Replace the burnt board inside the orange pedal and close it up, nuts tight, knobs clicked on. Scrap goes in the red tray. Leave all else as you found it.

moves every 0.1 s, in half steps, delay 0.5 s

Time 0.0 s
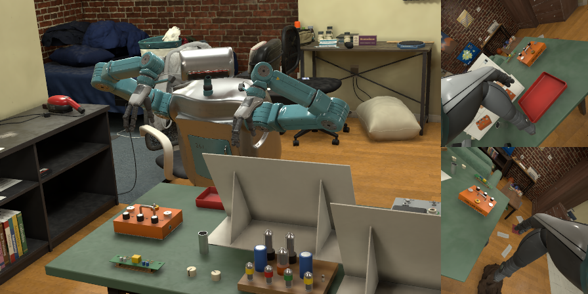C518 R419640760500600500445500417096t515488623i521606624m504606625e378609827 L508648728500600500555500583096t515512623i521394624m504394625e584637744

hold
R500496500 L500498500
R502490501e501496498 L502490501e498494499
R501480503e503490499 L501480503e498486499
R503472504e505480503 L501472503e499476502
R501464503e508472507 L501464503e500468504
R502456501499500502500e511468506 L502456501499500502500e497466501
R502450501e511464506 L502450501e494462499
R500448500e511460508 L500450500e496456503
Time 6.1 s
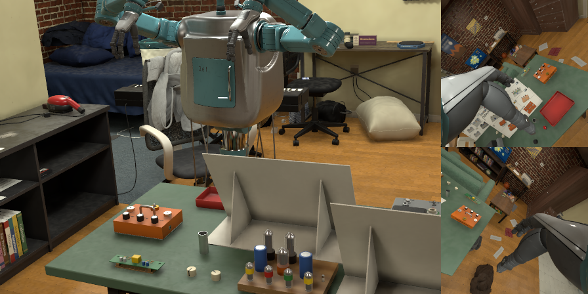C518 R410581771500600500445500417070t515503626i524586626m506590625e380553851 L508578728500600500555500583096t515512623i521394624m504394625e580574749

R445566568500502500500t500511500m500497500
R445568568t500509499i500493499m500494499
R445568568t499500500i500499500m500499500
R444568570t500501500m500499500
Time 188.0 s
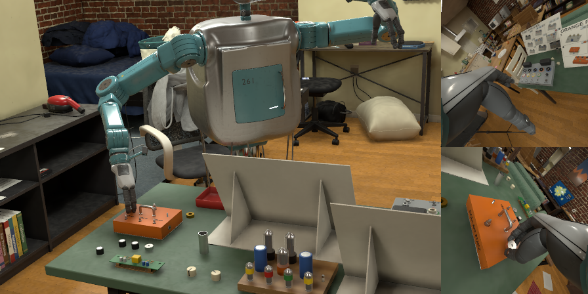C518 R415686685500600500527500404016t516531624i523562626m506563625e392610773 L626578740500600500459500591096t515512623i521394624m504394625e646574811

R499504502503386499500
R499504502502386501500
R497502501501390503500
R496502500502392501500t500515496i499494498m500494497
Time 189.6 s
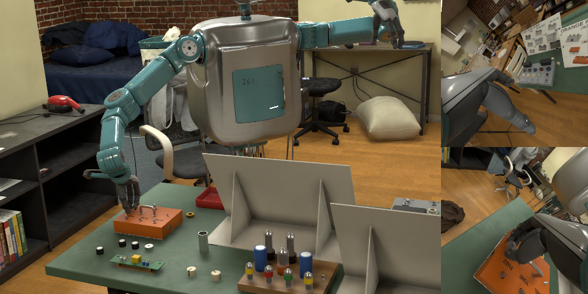C518 R415686685500600500531500595016t514530624i524560625m506562625e410615725 L626578740500600500459500591096t515512623i521394624m504394625e646574811

R498486499500514500500t500499500i500501500m500502500
R498482499500524500500t500499500i500502500
R500484500500536500500t500498500i500503500m500502500e483484511
R500490500500564500500t500496500i500506500m500504500
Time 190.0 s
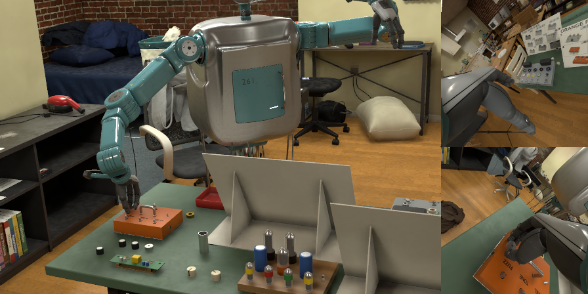C518 R415686685500600500532500595018t514529624i524561625m506563625e410615725 L626578740500600500459500591096t515512623i521394624m504394625e646574811

R499496502500590500500t501497500m500504500
R499500502500600500500i500504500
R499500502500598500500
R500500500498596499500m500501500
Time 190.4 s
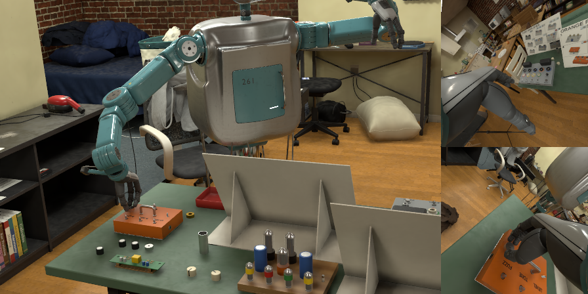C518 R415683685500600500548500588021t514528624i524563625m506565625e408613727 L626578740500600500459500591096t515512623i521394624m504394625e646574811

R502500501498596499500
R502500501498598499500
R499500502498600499500
R497500501500600500500
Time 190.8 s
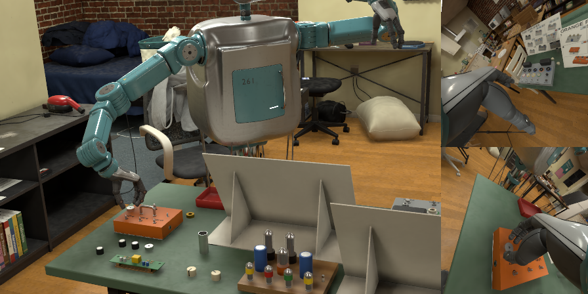C518 R414683685499600501593500537029t515525624i524569625m506569625e399609737 L626578740500600500459500591096t515512623i521394624m504394625e646574811

R497500501500598500500e485484574
R500500500498590499500
R502500501498578499500e495490547
R504500502498572499500e516540559
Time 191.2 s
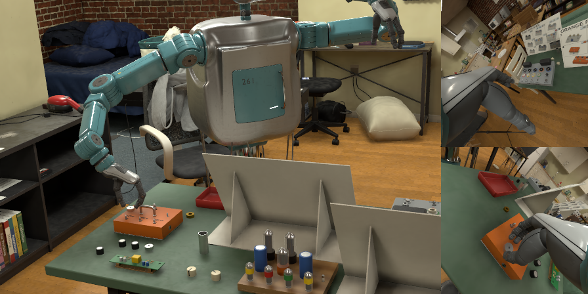C518 R415683685500600501594501465029t515525624i524569625m506569625e392607755 L626578740500600500459500591096t515512623i521394624m504394625e646574812

R503498499498576499500e542590569
R501498498500582500500e564612562
R499500497499588502500
R501500498499596502500
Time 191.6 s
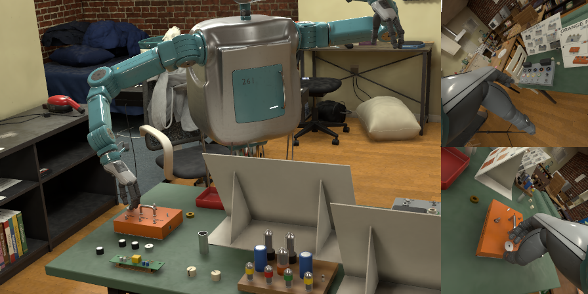C518 R414683686500600501553501415029t515525624i524569625m506569625e389603768 L626578740500600500459500591096t515512623i521394624m504394625e646574811

R501502498502602501500
R500502500502604501500
R500502500501604503500
R501500498501604503500e590560431
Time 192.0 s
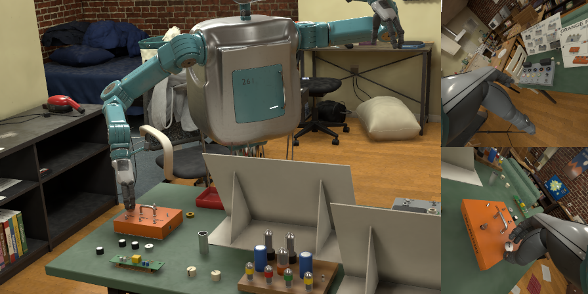C518 R415683685501600500496500400029t515525624i524569625m506569625e401624780 L626578740500600500459500591096t515512623i521394624m504394625e646574811

R501502498502596501500
R500512500502572501500
R502520501504546502500
R500520500504526502500
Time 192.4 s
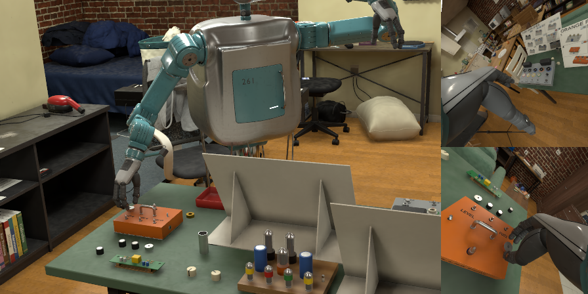C518 R415683685501600499428500430029t515525624i524569625m506569625e423644775 L626578740500600500459500591096t515512623i521394624m504394625e646574811

R500514500502514501500
hold
hold
Rt500501500i500499500m500499500
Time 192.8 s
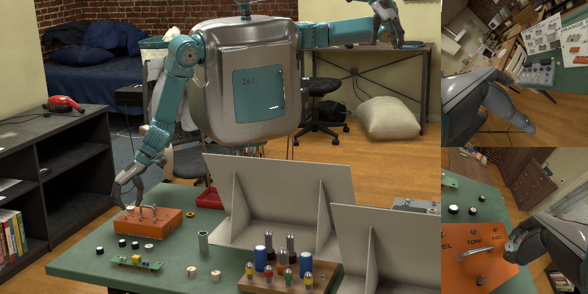C518 R415684685500600499403500475029t515525624i524569625m506569625e434650765 L626578740500600500459500591096t515512623i521394624m504394625e646574811

R500502500500498500500t500505500i500495500m500495500
R500502500500496500500
R499502502500496500500t500505500i500495500m500495500
R497502501500494500500t500505500i500499500m500495500
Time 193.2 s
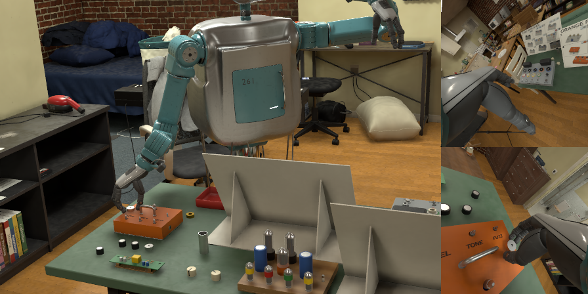C518 R415686685500600500401500485029t515525624i524569625m506569625e438651761 L626578740500600500459500591096t515512623i521394624m504394625e646574811

R500502500500488500500
R500502500500454500500t500502499i500498499m500499499e458486539
R500502500500418500500t500505498i499495499m500498498
R499502502500400500500t500509497i499493498m500496498
R499502502500396500500t499511497m500495498
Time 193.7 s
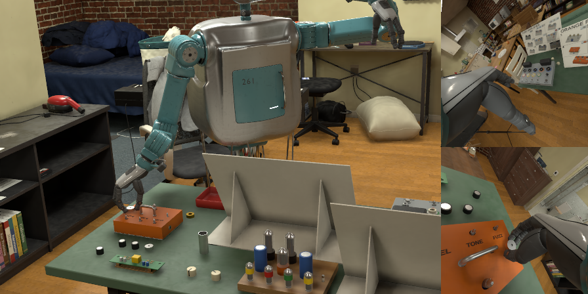C518 R415686685500600500402500481020t515529625i524565626m506563625e437651762 L626578740500600500459500591096t515512623i521394624m504394625e646574811

R502502501501396498500e395420550
R502502501501396498500
R501502503499394497500
R501502503499398497500
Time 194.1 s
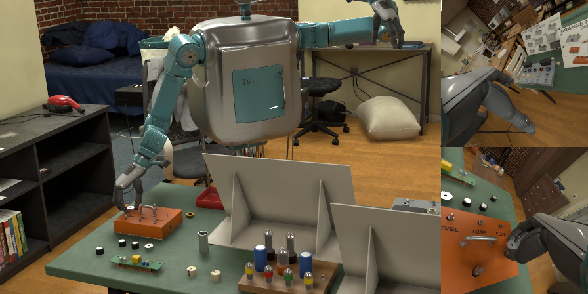C518 R415686685500600500417500444018t516530624i524564625m506563625e429648770 L626578740500600500459500591096t515512623i521394624m504394625e646574811

R501502503501414498500
R501502503501430498500e446400441
R501502503500438500500e475446454
R499502502500438500500e497494469
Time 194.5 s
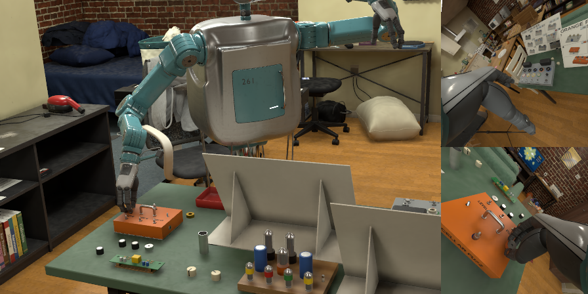C518 R415686685500600500489500401017t515531624i524563625m506562625e403626779 L626578740500600500459500591096t515512623i521394624m504394625e646574811

R499502502502432501500
R499502502501426498500
R499502502501414498500
R501502503500404500500
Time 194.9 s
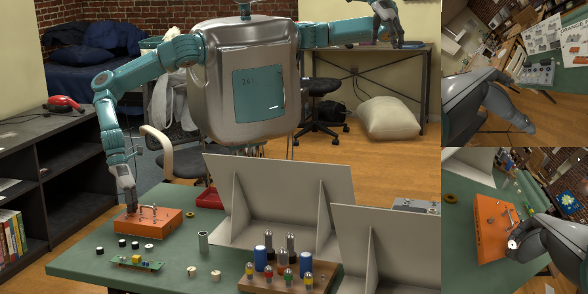C518 R415686685500600500543500410017t515532624i524563625m506563625e390606769 L626578740500600500459500591096t515512623i521394624m504394625e646574811

R501502503500398500500
R501502503502396501500
R499502502502396501500
R499502502502398501500
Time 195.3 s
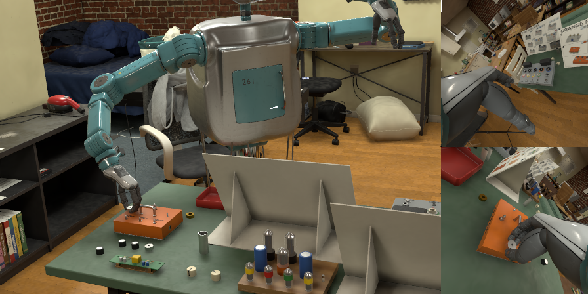C518 R415686685500600500584500446017t515532624i524563625m506563625e392610760 L626578740500600500459500591096t515512623i521394624m504394625e646574811

R499502502501398503500
R499502502501398503500
R499502502502398501500
R500502500502400501500t503510497
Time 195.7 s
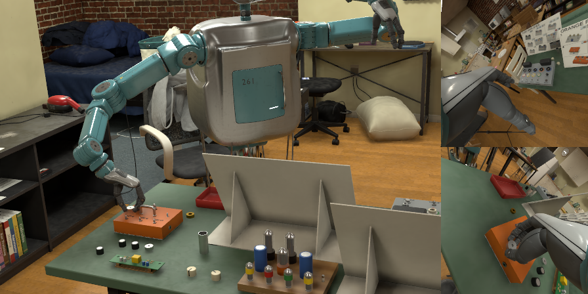C518 R415686685501600500598499519017t514531624i524562625m506562625e398611741 L626578740500600500459500591096t515512623i521394624m504394625e646574811

R500502500500430500500
hold
R497502501499494502500
hold
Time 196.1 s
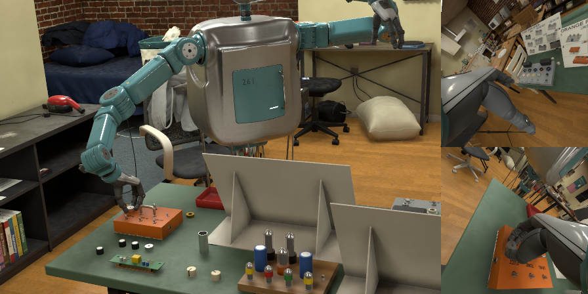C518 R415686685501600500559500581017t514531624i524562625m506562625e408614727 L626578740500600500459500591096t515512623i521394624m504394625e646574811

Rt500509498i499496499m500497499
R497500501t500504499i500498499m500499499
R497500501500504500500t500499500i500501500m500501500
R497494501500508500500m500501500
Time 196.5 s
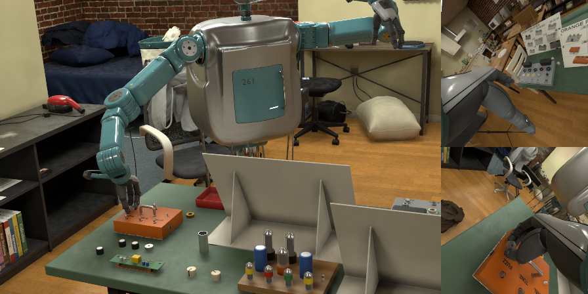C518 R415686685501600500531500595017t516530624i524562625m506562625e410615725 L626578740500600500459500591096t515512623i521394624m504394625e646574811

R499488502499514502500t501498500i500502500m500502500
R500484500499524502500t501498500i500503500m500502500
R500482500500534500500t501497500i500504500m500503500
R498488499500558500500m500504500
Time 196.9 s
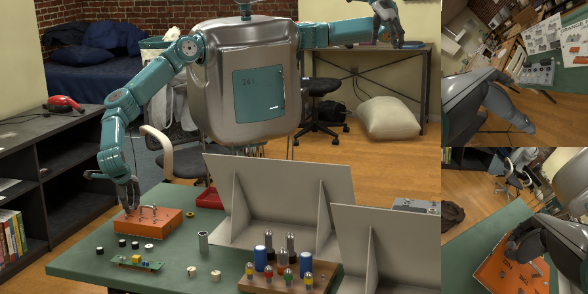C518 R415686685500600500531500595018t515530624i524563625m506563625e410614725 L626578740500600500459500591096t515512623i521394624m504394625e646574811

R500496500500586500500t500498500i500503500
R499500502498598499500t499499500
R499500502498600499500t499499500e451474560
R500500500500598500500m500501500
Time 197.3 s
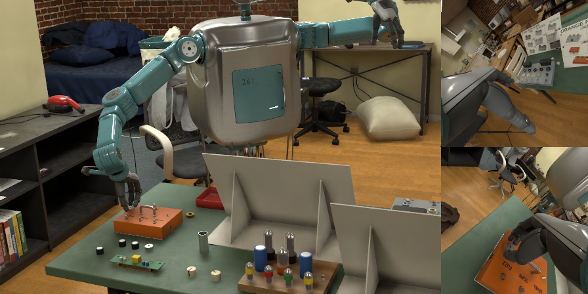C518 R414683685500600500546500589024t516527624i524566625m506565625e407613727 L626578740500600500459500591096t515512623i521394624m504394625e646574811

R503500499500596500500
R503500499498596499500
R500500500498600499500
R499498502498600499500
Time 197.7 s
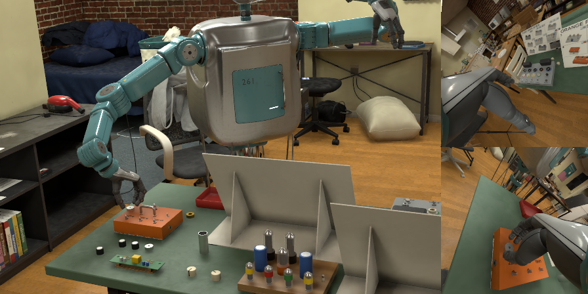C518 R414683685499600500592500540029t515525624i524569625m506568625e399610737 L626578740500600500459500591096t515512623i521394624m504394625e646574811

R499498502498598499500
R500500500497592501500
R502500501498580499500e491480545
R504500502499572497500e507520549
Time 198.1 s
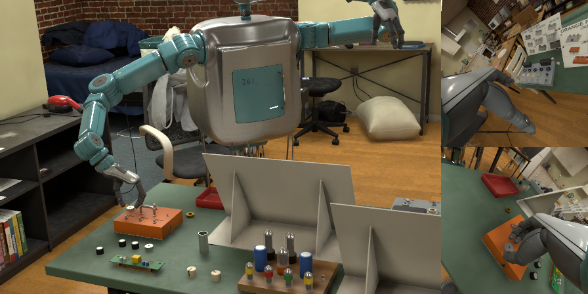C518 R415683685499600501595501469029t515525624i524569625m506569625e392606753 L626578740500600500459500591096t515512623i521394624m504394625e646574811

R503498499498572499500e534576564
R501498498500578500500e558608566
R501500498499586502500
R501502498499594502500
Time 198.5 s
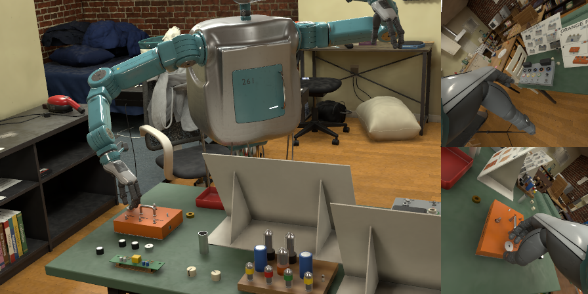C518 R414683686499600501555501417029t515525624i524569625m506569625e389603767 L626578740500600500459500591096t515512623i521394624m504394625e646574811

R499502497499600502500
R499500497500602500500
R501500498502604501500
R500500500502604501500
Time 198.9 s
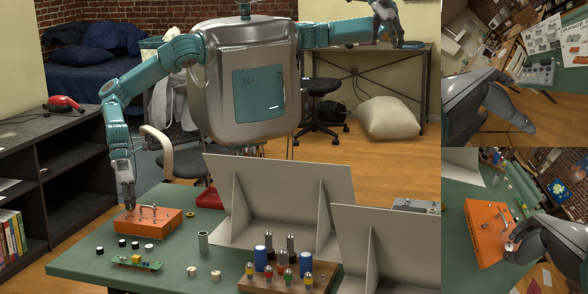C518 R415682686501600501510501400029t515525624i524569625m506569625e396616777 L626578740500600500459500591096t515512623i521394624m504394625e646574811

R500502500502600501500e582548424
R502510501504580502500
R502518501504554502500
R500518500502532501500
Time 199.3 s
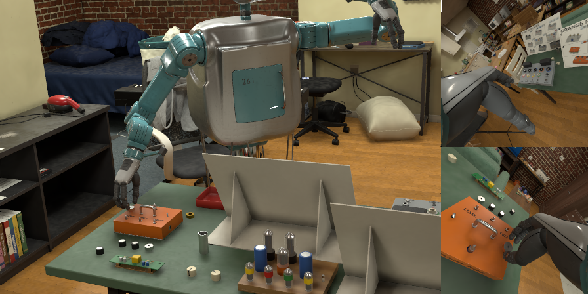C518 R415682685501600500432500426029t515525624i524569625m506569625e421643776 L626578740500600500459500591096t515512623i521394624m504394625e646574811

R500516500502516501500
R500510500502508501500
hold
hold
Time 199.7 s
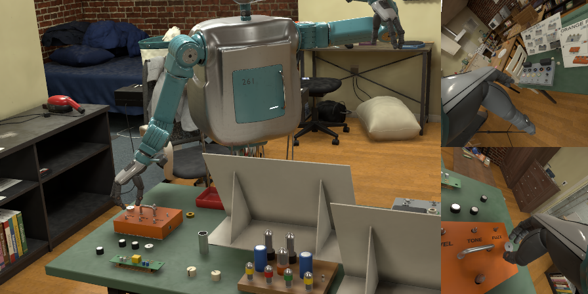C518 R415684685501600500403501477029t515525624i524569625m506569625e435650763 L626578740500600500459500591096t515512623i521394624m504394625e646574811

hold
R500500500500498500500t500504500i500497500m500496500
R500500500500496500500i500491500m500491500
Rt500504500i500494500m500496500
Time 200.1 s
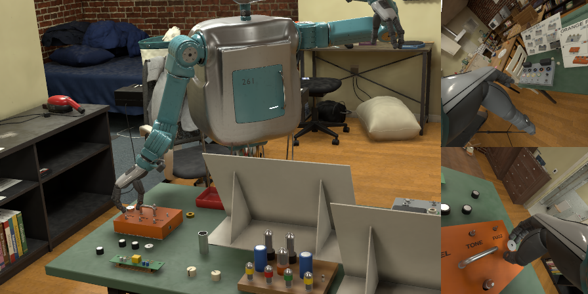C518 R415686685500600500401500485029t515525624i524569625m506569625e438651761 L626578740500600500459500591096t515512623i521394624m504394625e646574811

R500500500500496500500t500503500m500496500
R500500500500494500500t500503500i500502500m500501500
R500500500500488500500t500502500i499499500m500499500
R500500500500454500500t500506498i499496499m500497499
R499500502500418500500t500508497i499493498m500495498e426470569
R499500502500402500500t500505499i500495499m500497499
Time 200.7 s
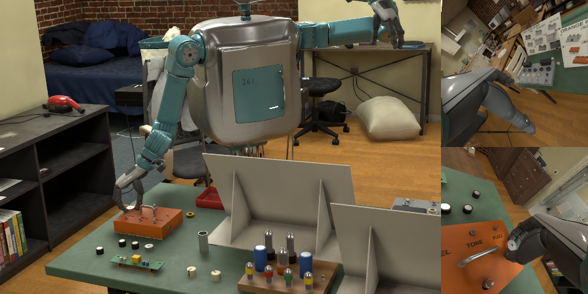C518 R415686685500600500401500483020t515528624i524563625m506564625e437651762 L626578740500600500459500591096t515512623i521394624m504394625e646574811

R499500502498398499500t500506499i499495499m500497499
R501500503499396497500t500507498i499494499
R501500503501396498500t500509497i499494498m500496498e393402529
R501502503501398498500i499493498
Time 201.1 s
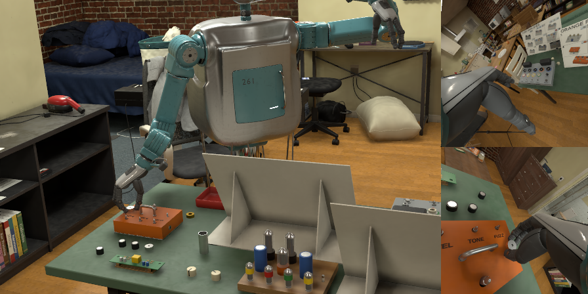C518 R415686685500600501409500460018t516530624i524564625m506563625e429648770 L626578740500600500459500591096t515512623i521394624m504394625e646574811

R501502503499400497500t499507498
R501500503499414497500
R499500502501432498500e446400441
R499502502502440501500t501507498e474444452
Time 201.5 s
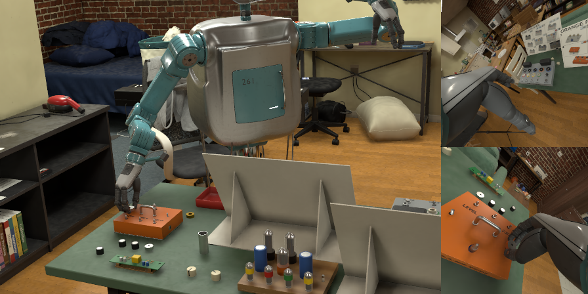C518 R415686685500600501462500408017t516531624i524564626m506562625e408632780 L626578740500600500459500591096t515512623i521394624m504394625e646574811

R496502503502438501500e497492469
R498502504500432500500
R499502502501428498500
R499502502501420498500
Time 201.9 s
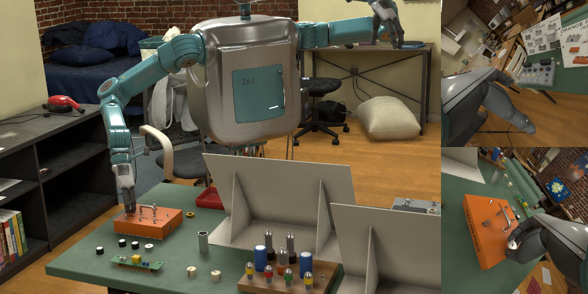C518 R415686685500600500528500404017t515531623i524563625m506563625e391608771 L626578740500600500459500591096t515512623i521394624m504394625e646574811

R499502502500408500500
R499502502500398500500
R499502502502396501500
R499500502501398503500
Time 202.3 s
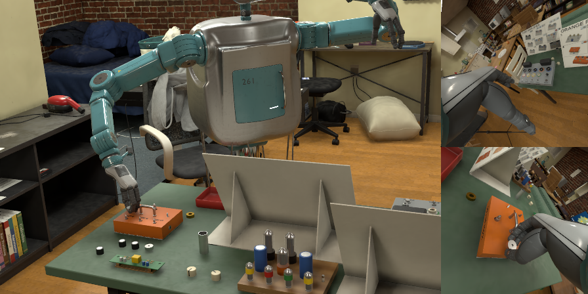C518 R415686685500600500569500427017t515531623i524563625m506563624e392609764 L626578740500600500459500591096t515512623i521394624m504394625e646574811

R497500501499398502500
R497500501499396502500
R497500501501396503500
R498500499501398503500
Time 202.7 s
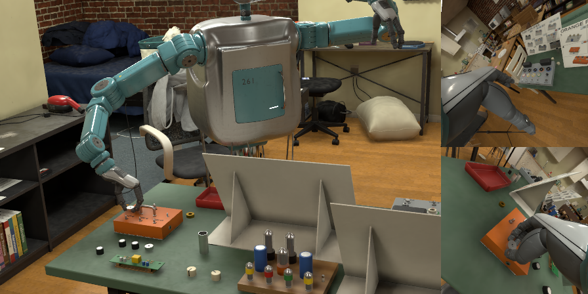C518 R415686685501600500599499488017t515530623i524562625m506562624e396611746 L626578740500600500459500591096t515512623i521394624m504394625e646574811

R500500500502400501500
R500500500500428500500
R500500500500470500500
R497500501500494500500
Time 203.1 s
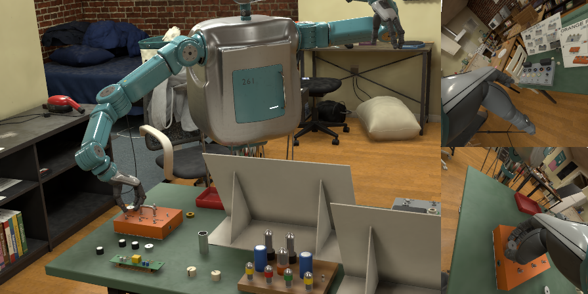C518 R415686685501600499580500560017t515530623i524562625m506562624e405614730 L626578740500600500459500591096t515512623i521394624m504394625e646574811

hold
hold
R500500500i499496498m500497499
R500498500500504500500t501504500i500498500m500499500
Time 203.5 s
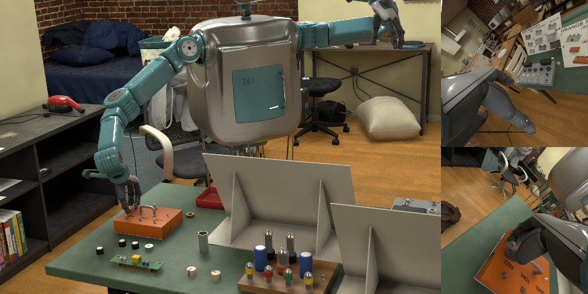C518 R415686685500600500532500595017t515530623i524562625m506562624e410614725 L626578740500600500459500591096t515512623i521394624m504394625e646574811

R500492500500510500500t500499500i500501500m500501500
R500486500500516500500t500499500
R500482500500524500500t500499500i500502500m500502500
R500482500500538500500t500498500i500502500m500502500
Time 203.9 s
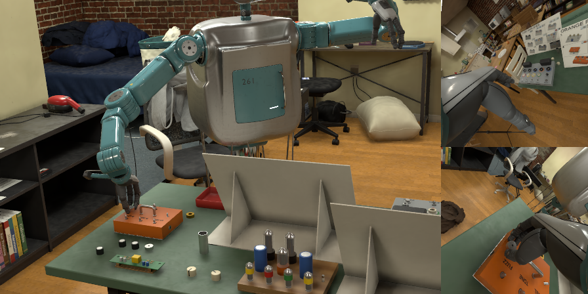C518 R415686685500600500531499595017t515530623i524562625m506562624e410614725 L626578740500600500459500591096t515512623i521394624m504394625e646574811

R500490500500566500500t500497500i500504500m500504500
R499498502498590499500i500504500m500504500
R499500502498598499500t501498500e454478555
R499498502500600500500i500502500
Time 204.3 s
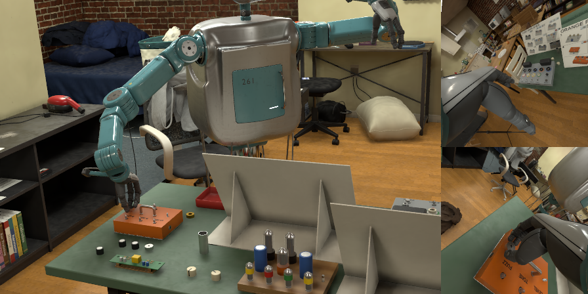C518 R415684685500600501541499591020t514528624i524563625m506563624e408613726 L626578740500600500459500591096t515512623i521394624m504394625e646574811

R500498500500598500500m500501500
R502500501498596499500
R502502501498596499500
R500500500498600499500
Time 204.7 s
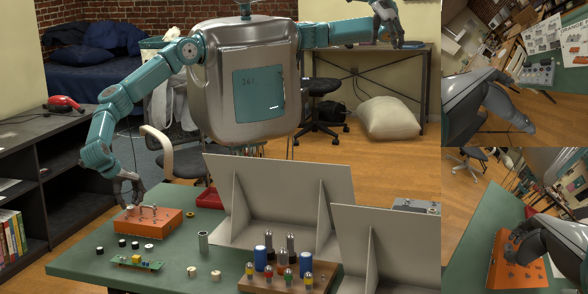C518 R414683685500600500585500553028t514525624i524568625m506568625e401611734 L626578740500600500459500591096t515512623i521394624m504394625e646574811

R498498499498600499500
R499500502500598500500
R500500500500590500500
R502500501498578499500e494488545
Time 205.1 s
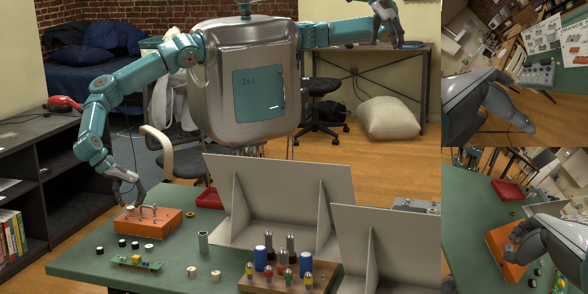C518 R415683686499600501599501484029t515525624i524569625m506569625e393606750 L626578740500600500459500591096t515512623i521394624m504394625e646574812

R504500502498570499500e512530554
R504498500498572499500e538584568
R501498498498580499500
R499500497499588502500e575614546
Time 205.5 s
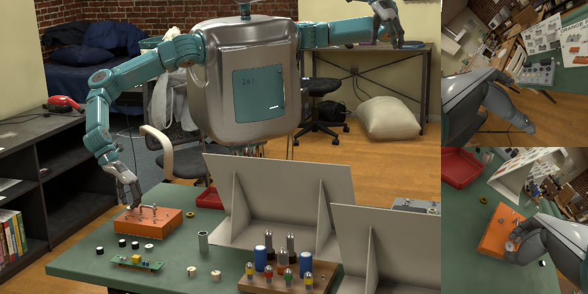C518 R414683686499600501564502423029t515525624i524569625m506569625e389603765 L626578740500600500459500591096t515512623i521394624m504394625e646574811

R499500497499596502500
R499500497499602502500
R500500500502604501500
R501502498502604501500
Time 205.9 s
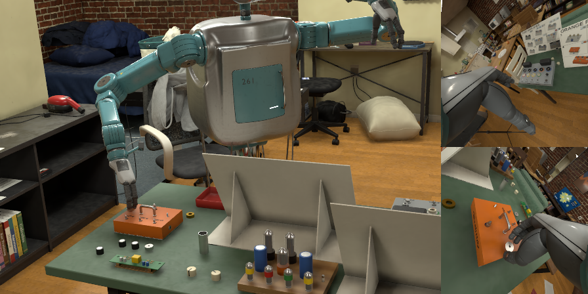C518 R415682686501600501515501401029t515525624i524569625m506569625e396617778 L626578740500600500459500591096t515512623i521394624m504394625e646574811

R501502498502604501500e589560432
R500504500502598501500
R500510500501574503500
R502518501504548502500
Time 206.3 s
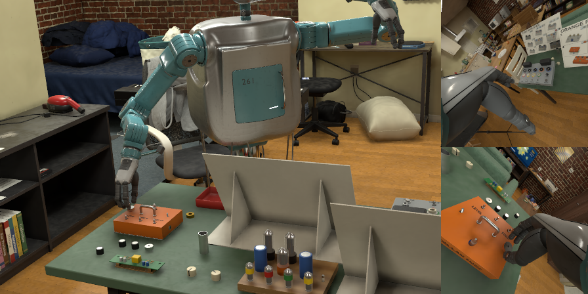C518 R415682685501600500444500417029t515525624i524569625m506569625e416639778 L626578740500600500459500591096t515512623i521394624m504394625e646574811

R500518500504528502500
R500516500502516501500
hold
hold
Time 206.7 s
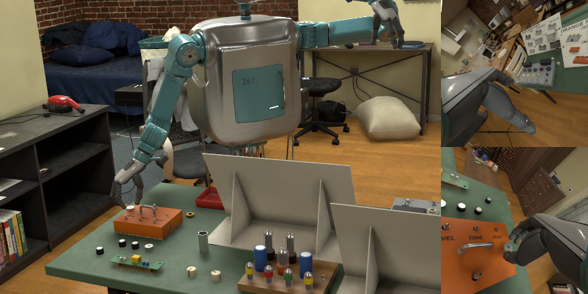C518 R415683685501600499404500471029t515525624i524569625m506569625e433649765 L626578740500600500459500591096t515512623i521394624m504394625e646574811

Rm500501500
R500500500500498500500t500504500i500496500m500496500
hold
R498500499500496500500i500496500
